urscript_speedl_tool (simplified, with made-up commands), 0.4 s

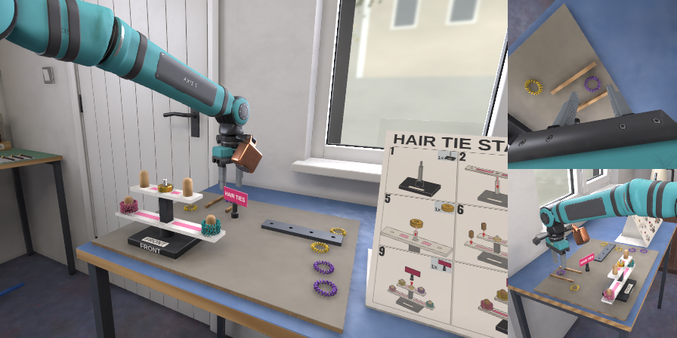R -63 236 780, 0 100 0, 72 0 70, 52. Camera 1059, 1 23 97, 100 -3 0

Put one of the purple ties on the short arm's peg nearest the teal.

speedl(in_tool([0.000, 0.001, 0.007, 0.00, 0.00, 0.00]), a=5)
rq_move(134)
